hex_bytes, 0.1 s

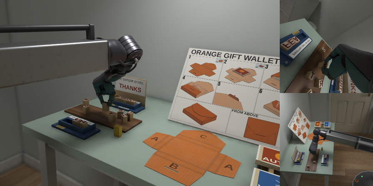R -108 274 761, 11 98 17, -83 0 56, 0, tips 12 32 122, 17 61 122, 7 33 79, -8 30 72, -16 31 62. Base. Camera 343, 2 29 96, 100 -6 0

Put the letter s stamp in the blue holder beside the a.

8AE8137B786C804A10FFF8008008008008008008037FD7EF8017FC7F1800800800800800800
